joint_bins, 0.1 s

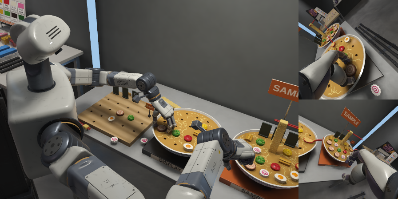R joints 122 72 -123 114 62 -46 50, 580 -329 228, 21 2 -98, 97 9 21, 35, tips 15 22 125, 24 71 125, 7 71 125, -10 40 66, -22 39 60. L joints 55 37 -59 109 64 -68 4, 515 57 103, 0 -1 -100, -54 84 -1, 51, tips 15 -14 124, 24 -80 125, 7 -80 125, -10 -41 65, -22 -39 59. Torso joints 695. Base. Camera 44 -757 888, 36 74 -56, 91 -42 3

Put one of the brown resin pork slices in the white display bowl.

128 128 128 128 128 128 128 93 128 128 128 128 128 128 128 128 128 128 128 128 128 128 128 133 129 127 129 131 126 130 155 128 128 128 128 128 128 128 128 128 128 128 128 128 128 128 128 128 128 128
